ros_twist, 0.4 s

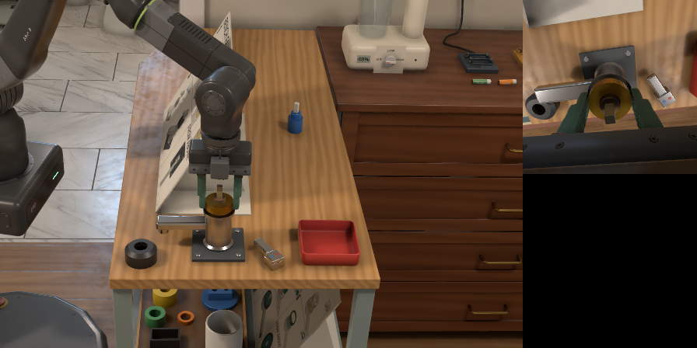R 589 -164 106, 0 0 -100, 99 16 0, 51. Base. Camera 834 -1473 1031, -11 83 -54, 99 16 5

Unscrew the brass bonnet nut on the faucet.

twist: {linear: {x: 0.001, y: -0.001, z: 0.001}, angular: {x: -0.01, y: -0.01, z: 1.83}}
gripper: {position: 0.041}
cmd_vel: {linear: {x: 0.000, y: 0.000}, angular: {z: 0.000}}
